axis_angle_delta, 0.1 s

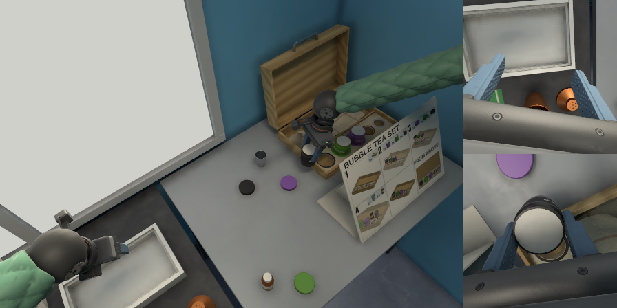R 766 -187 112, -1 18 -98, 100 5 0, 53. L 547 460 284, 35 0 -94, -1 -100 0, 81. Base. Camera 198 187 955, 61 -11 -78, -30 -95 -10

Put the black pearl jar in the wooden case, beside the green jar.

right position: 0.4 -4.9 0.1; rotation: -0.09 0.04 1.00 5.5; gripper: 4.6
left position: 0.0 0.0 0.0
